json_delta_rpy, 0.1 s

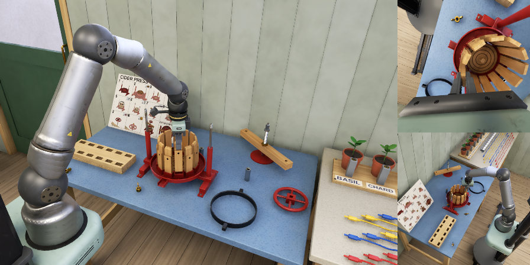R 503 -157 205, 0 0 -100, 86 51 0, 9. Base. Camera -348 -600 832, 79 33 -51, 40 -92 2

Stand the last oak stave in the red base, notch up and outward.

{"arm": {"position": {"x": 0.1, "y": 0.0, "z": -2.5}, "grip": 0.00}}
